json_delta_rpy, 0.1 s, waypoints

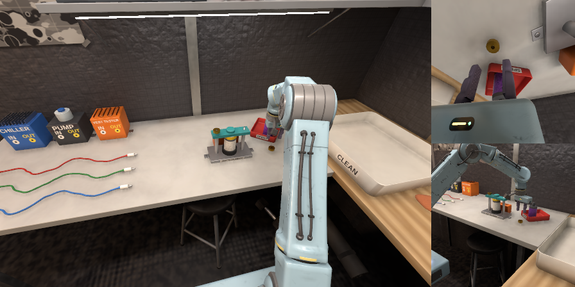R 616 -210 924, 0 1 -100, 21 98 1, 40. Base. Head -12 40. Camera 24 166 1425, 75 -16 -64, -21 -98 0

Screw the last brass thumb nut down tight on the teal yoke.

{"arm": {"position": {"x": -0.4, "y": -2.0, "z": -23.1}, "rotation": {"roll": -0.3, "pitch": -0.5, "yaw": 9.6}}, "base": {"forward": 0.1, "left": 0.5, "turn_left": 0.0}, "head": {"pan": -0.8, "tilt": -0.1}}
